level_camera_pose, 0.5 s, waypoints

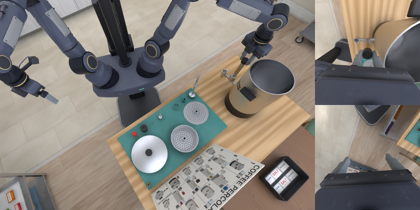R -513 579 304, 0 100 0, 91 0 -41, 110. L 410 609 503, 0 100 0, 48 0 -88, 29. Base. Camera 872, -3 91 40, 100 3 0
R372645326500600500591500459110 L602652376500600500548500412029 B500500500

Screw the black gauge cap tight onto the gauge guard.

L602652376500600500498500400040
